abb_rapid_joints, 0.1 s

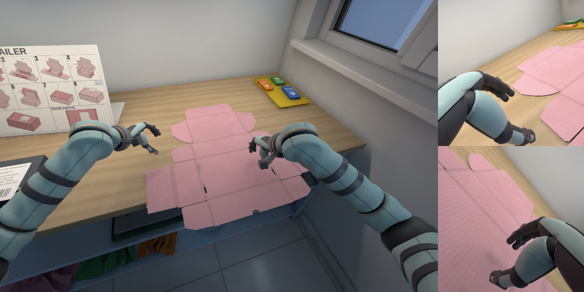R joints 44 46 -24 116 65 -98 66, 556 -189 845, 8 2 -100, 97 21 8, 47, tips 13 11 105, 18 71 106, 4 71 105. L joints 50 41 -24 101 61 -73 71, 627 132 873, 15 -45 -88, -99 1 -17, 58, tips 13 -5 104, 18 -75 105, 4 -76 105. Torso joints 168. Base. Head -7 33. Camera 199 -11 1284, 69 -10 -72, -12 -99 3
T_ROB_R: MoveAbsJ [44.2,46.0,-23.5,115.5,65.2,-97.5,65.5], vmax, fine, tool0;
T_ROB_R: g_MoveTo 47.3;
T_ROB_R: Set_thumb [12.8,11.4,104.6];
T_ROB_R: Set_index [17.5,71.2,105.6];
T_ROB_R: Set_middle [3.5,71.4,105.3];
T_ROB_L: MoveAbsJ [49.8,40.7,-23.8,101.4,60.9,-73.1,70.9], vmax, fine, tool0;
T_ROB_L: g_MoveTo 57.7;
T_ROB_L: Set_thumb [13.0,-5.1,104.5];
T_ROB_L: Set_index [17.6,-74.9,105.4];
T_ROB_L: Set_middle [3.6,-75.9,105.2];
Set_torso [168.4];
Set_base [0.0,0.0,0.0];
Set_head [-7.0,33.1];

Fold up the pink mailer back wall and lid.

T_ROB_R: MoveAbsJ [44.6,43.8,-26.5,118.8,67.8,-106.7,74.2], vmax, fine, tool0;
T_ROB_R: g_MoveTo 51.8;
T_ROB_R: Set_thumb [12.9,7.0,104.6];
T_ROB_R: Set_index [17.5,71.5,105.0];
T_ROB_R: Set_middle [3.5,70.6,105.2];
T_ROB_L: MoveAbsJ [49.0,41.6,-21.2,96.3,71.1,-66.3,62.6], vmax, fine, tool0;
T_ROB_L: g_MoveTo 50.3;
T_ROB_L: Set_thumb [13.0,-8.2,104.5];
T_ROB_L: Set_index [17.6,-70.8,105.5];
T_ROB_L: Set_middle [3.6,-71.9,105.2];
Set_base [0.1,0.2,0.0];
